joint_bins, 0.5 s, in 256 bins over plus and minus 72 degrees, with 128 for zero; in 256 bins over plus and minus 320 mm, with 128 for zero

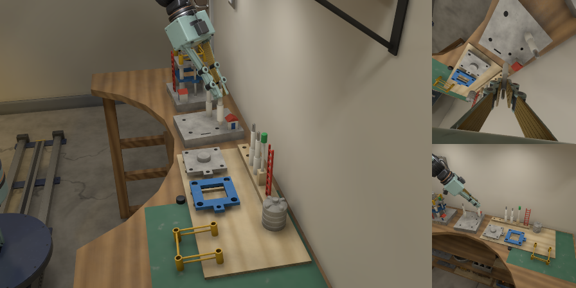R joints 3 34 102 -57 32 97, 904 -202 177, 35 -47 -81, 80 60 0, 13. Torso joints 24. Camera 662 -1455 772, 16 84 -53, 98 -19 -1

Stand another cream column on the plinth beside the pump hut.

125 129 131 123 127 136 0 128
